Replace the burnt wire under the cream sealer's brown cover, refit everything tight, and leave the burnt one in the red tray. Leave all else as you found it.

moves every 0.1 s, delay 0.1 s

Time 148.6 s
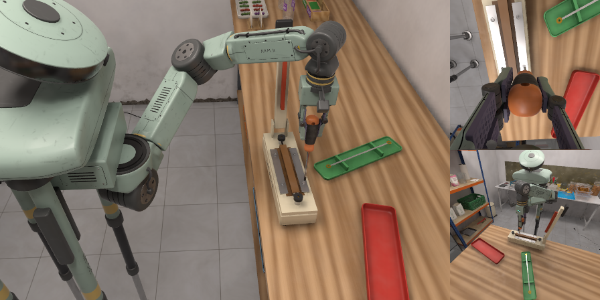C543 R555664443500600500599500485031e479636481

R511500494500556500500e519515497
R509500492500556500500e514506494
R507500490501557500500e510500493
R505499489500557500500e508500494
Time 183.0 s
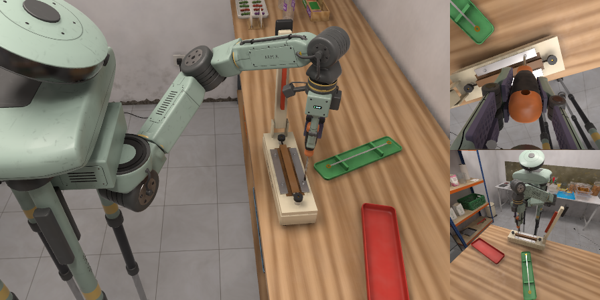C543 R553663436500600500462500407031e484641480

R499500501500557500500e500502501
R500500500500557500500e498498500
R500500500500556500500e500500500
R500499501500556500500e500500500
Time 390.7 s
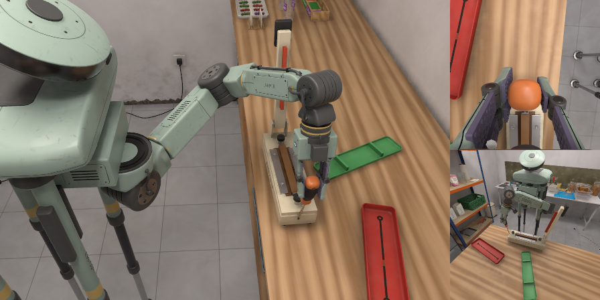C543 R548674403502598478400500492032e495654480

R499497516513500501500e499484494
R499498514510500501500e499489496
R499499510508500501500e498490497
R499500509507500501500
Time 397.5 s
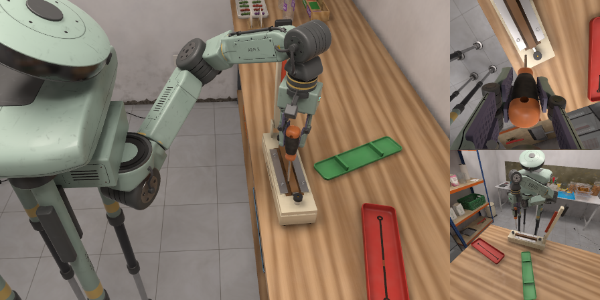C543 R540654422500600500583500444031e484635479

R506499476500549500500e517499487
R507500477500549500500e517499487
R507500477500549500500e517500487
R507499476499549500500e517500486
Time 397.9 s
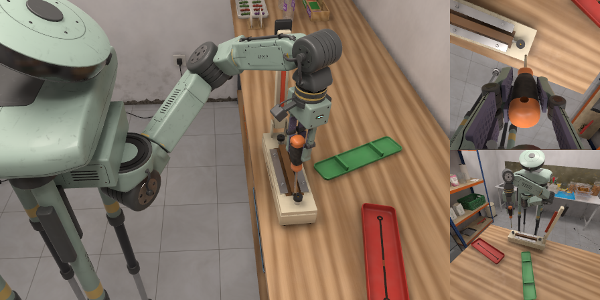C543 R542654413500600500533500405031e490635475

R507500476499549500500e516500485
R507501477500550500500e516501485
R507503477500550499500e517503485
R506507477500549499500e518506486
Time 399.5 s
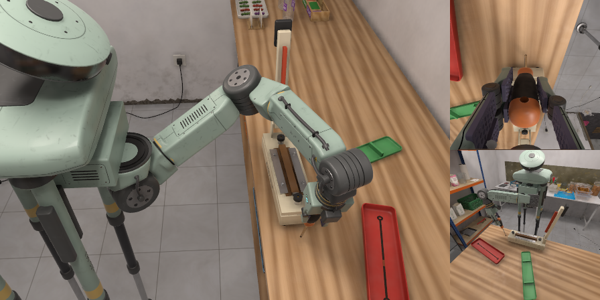C543 R549684388498594534400500492031e513638448

R501508484496500500500
R502511480494500500500
R502515478493500500500
R502520478493500499500e507511496
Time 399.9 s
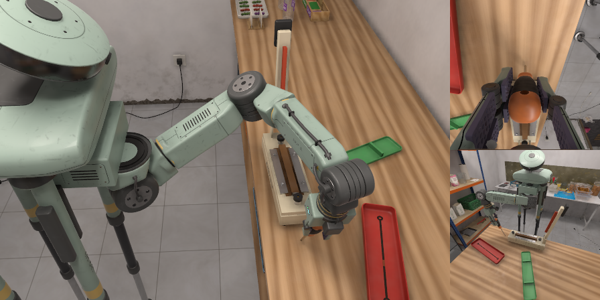C543 R550686381498596528400500492032e515640446

R502523478493500499500e507511496
R502522478492500499500e507514498
R502524480492500499500e507516500
R502527482492500500500e507518501
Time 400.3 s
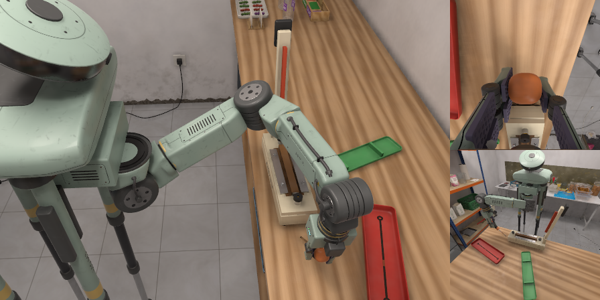C543 R550696371499598519400500492031e518645444

R501527485492500500500e505518504
R501528487492500499500e504519506
R501528491493500499500e503519508
R500526493494500499500e502517508
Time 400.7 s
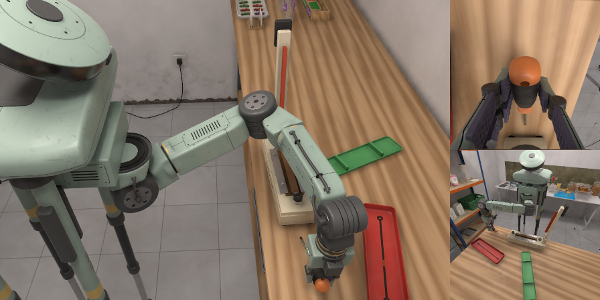C543 R551709365499600508400500493032e521653444

R500524495494499500500
R500521497494500500500
R500513499496500500500
R500504500498500499510
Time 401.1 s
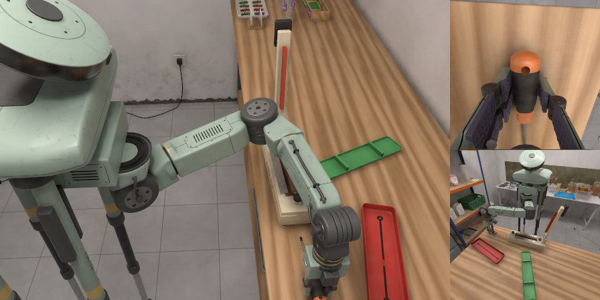C543 R551718363499600501400500492032e522660447

hold
hold
hold
hold
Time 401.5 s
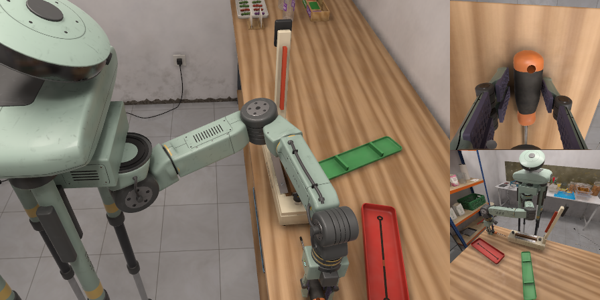C543 R551719363500600500400500492042e522661448

hold
hold
R499500503
R498501505
R498501504
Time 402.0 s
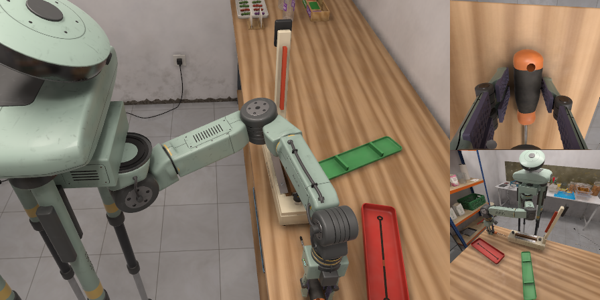C543 R551719363500600500400500492042e521661449

R499500501501500501500
R500500500
R500500500500500500500
hold
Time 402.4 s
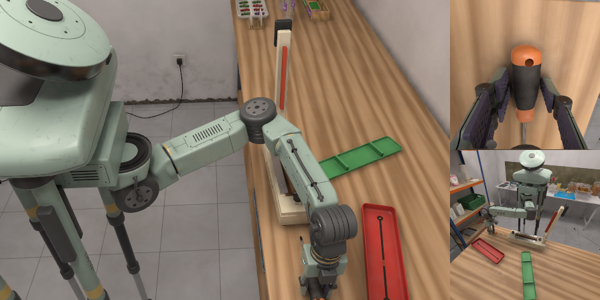C543 R550719364499600500400500492042e521661449

R500500500500500500485
hold
hold
hold
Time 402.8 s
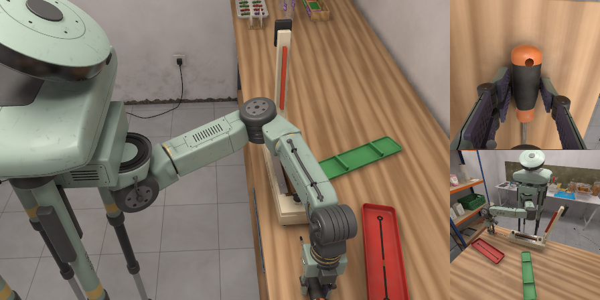C543 R550719364500600500400500492035e521661450

hold
hold
R500500500500500500493
hold
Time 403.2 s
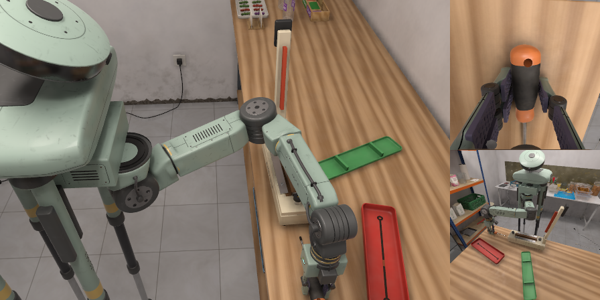C543 R550719364500600500400500492032e521661449

R500500500500500500504
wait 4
R501487503495500500500
R501474506489500499500e488499523
R500463511482500498500e480503536
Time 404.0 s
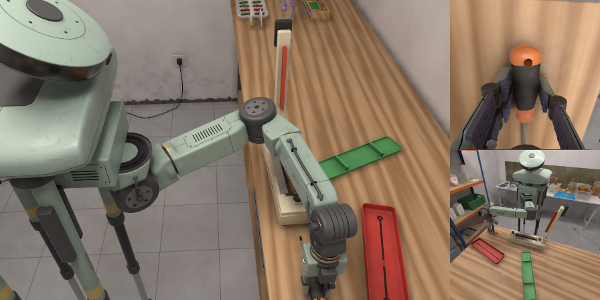C543 R550717364500600498400500493032e521661451

R500458514477500498500e474511544
R500459519475500498500
R499464522475500499500
R498469525475500499500
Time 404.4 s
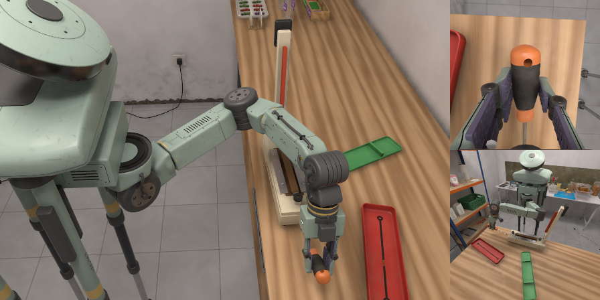C543 R550700371503594467400500492032e510666469

R498473526476500498500
R499480522481500498500e474532522
R499486518487500499500
R498490517498500500500
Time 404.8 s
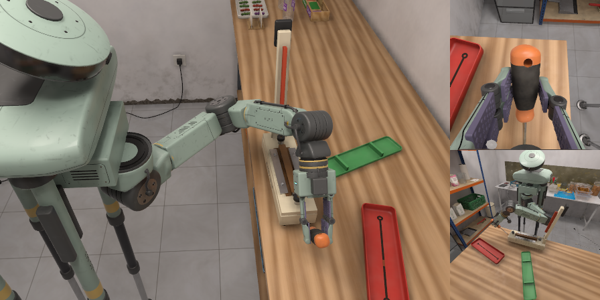C543 R550687382505576435400500492032e495684485

R498491519506500501500
R499491517510500501500
R499491515512500502500
R499490513514500502500e504467496
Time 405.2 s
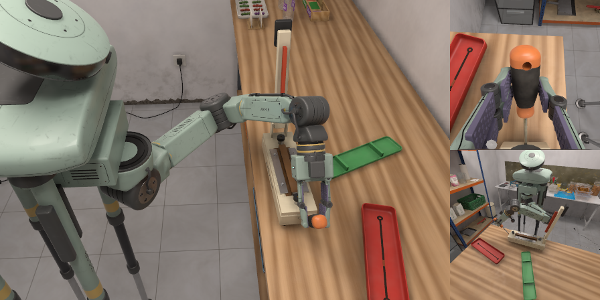C543 R549684389505579439400500492032e494680486

R499490513514500501500e503467495
R498491515514500501500e501469495
R498492516514500501500e500472495
R499493516514501501500e501473493
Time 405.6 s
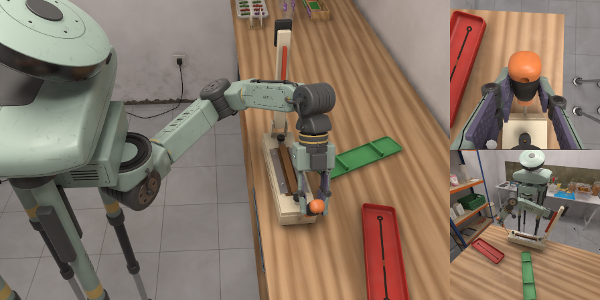C543 R549680395503590456400500492032e495666484

R499493516515501501500e501473492
R499494517515500501500e500474492
R499495517514500501500
R499497516513500501500
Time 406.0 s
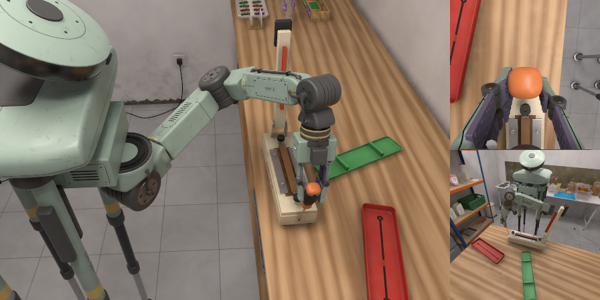C543 R548677402502597476400500493032e495655481

R498498515512500501500
R499498513510500501500
R499499510508500501500
R499500508507500500500
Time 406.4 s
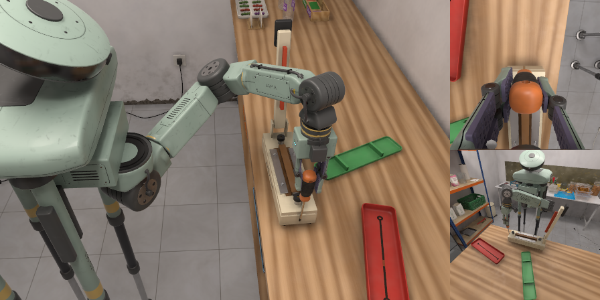C543 R548676409500600493400500493032e495649478

R499500507506500500500
R500499504
R500499501502500500490
hold
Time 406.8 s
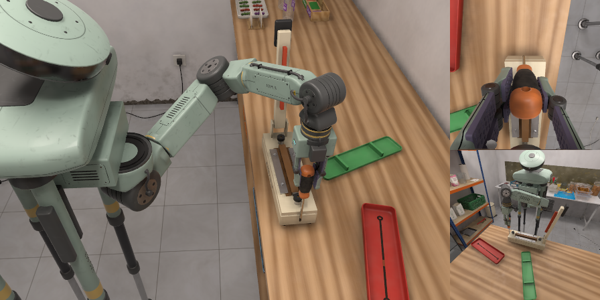C543 R547676411500600500400500493032e495647478

R500500501
hold
hold
R500500500
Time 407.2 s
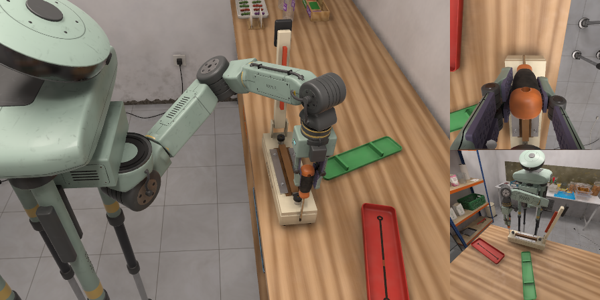C543 R547676412500600500400500493031e495647478

R500498500
R500489499e499492497
R500476499e499485493
R500461498500498500500e500478488
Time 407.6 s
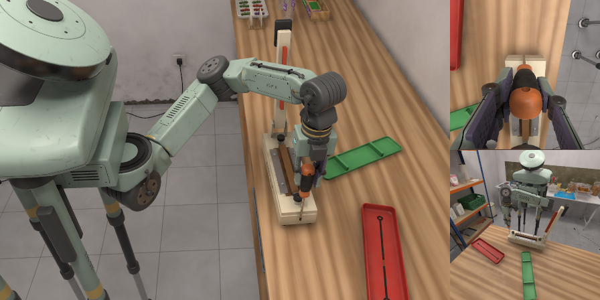C543 R548674412500600500400500493031e495645477

R500454497500494500500e498474485
R498467502500478500500e490475491
R496486508500460500500e482479500
R495498511500451500500e477481504
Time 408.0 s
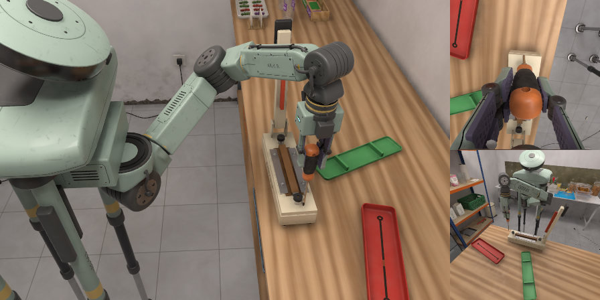C543 R547657411500600501403500478031e493635472

R495500511500450500500e482489506
R495500510500451500500e487495506
R496501510500452500500e492501507
R495501511500451500500e491501506
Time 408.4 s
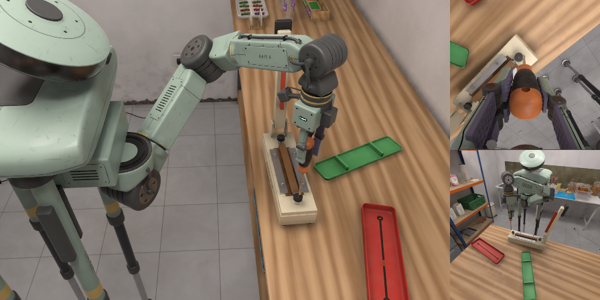C543 R545657416500600500443500418031e485630474

R495500511500450500500e491501506
R495499510500451500500e493502506
R496500510500451500500e491499505
R496500511500451500500e489498505
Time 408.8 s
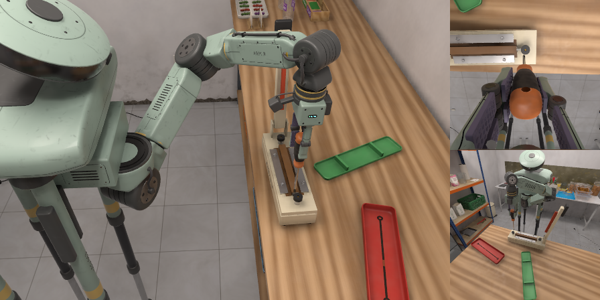C543 R543657421500600500514500401031e482630477

R495500510500452500500e488496504
R495500510500451500500e491500505
R495500510500450500500e491500505
R496500511500451500500e491500505
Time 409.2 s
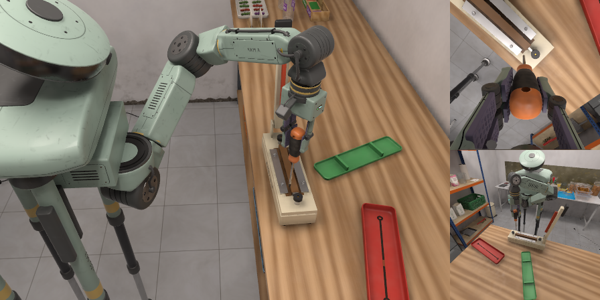C543 R541657426500600500584500446031e476630480

R495500510500452500500e492501505
R495502510500453500500e491501505
R496506509500457500500e495506506
R498513506500472500500e498511508
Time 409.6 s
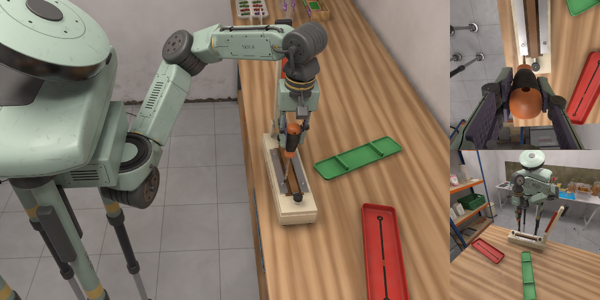C543 R539658430500600500600500506031e473630482

R499519502500490500500
R500517500500497501500
R500510500
R500505500
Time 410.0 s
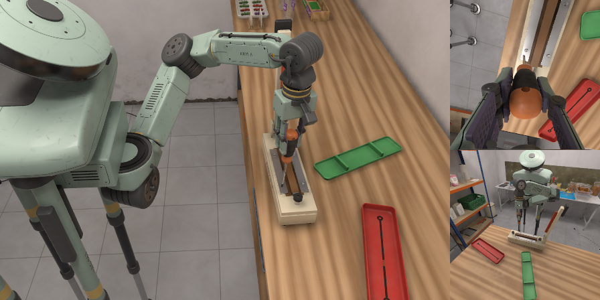C543 R538665431499600500595501532031e472634484

R500503500
R500504500
hold
hold
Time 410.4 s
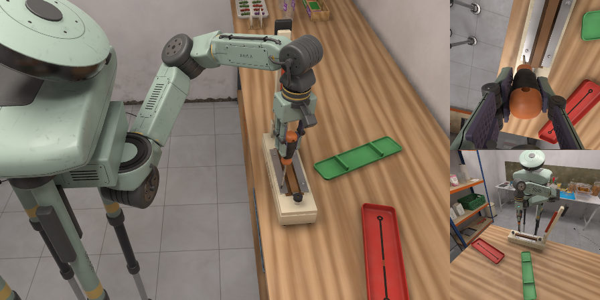C543 R538665431500600500595500532031e472634485

R500496501
R500488502
R496487507
R492493511
R495498508
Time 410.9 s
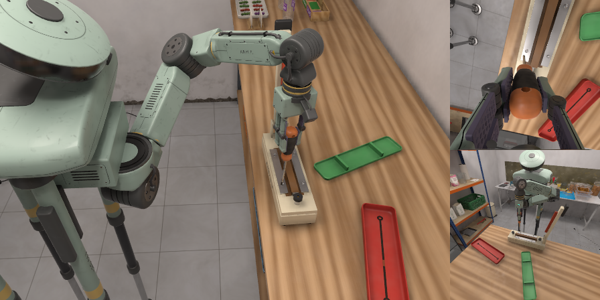C543 R538662433499600500595501532031e472634484

R499499503
hold
hold
R504502500500500499500
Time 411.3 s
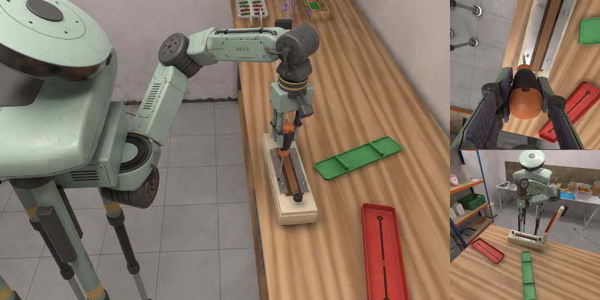C543 R536661435499600500595501531031e470634485

R509504500
R507504500
R503504500
R500505500
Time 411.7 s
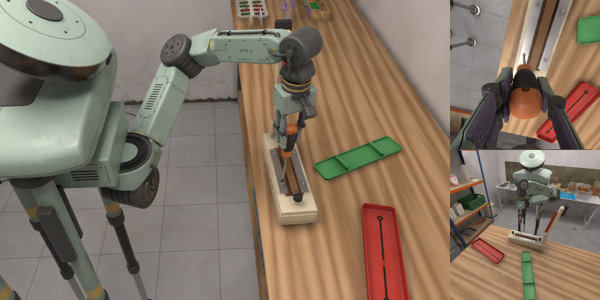C543 R539663435500600500595500532031e471635485

R500506500500504500500
R500504499500524500500e506510503
R500502499501545500500
R499502499501555500500e510515504
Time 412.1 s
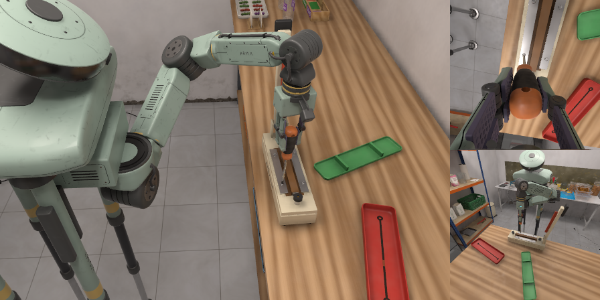C543 R539664434500600500600500507031e475639487

R499502499500556500500e504507502
R499502499500558499500e501503501
R499502499500557500500e499501501
R500502500500558500500e498500501
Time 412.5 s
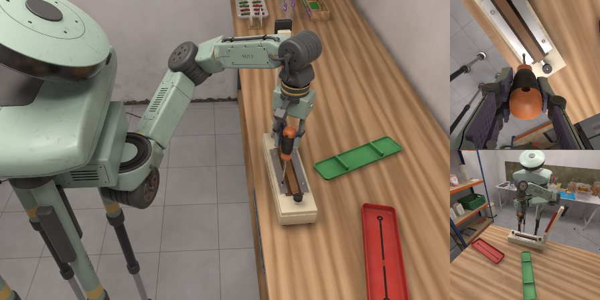C543 R538664434500600500572500431031e476641487

R499502500500558499500e499503502
R499502500500556499500e498502502
R499502500500558499500e497500501
R500502501500558500500e496498501
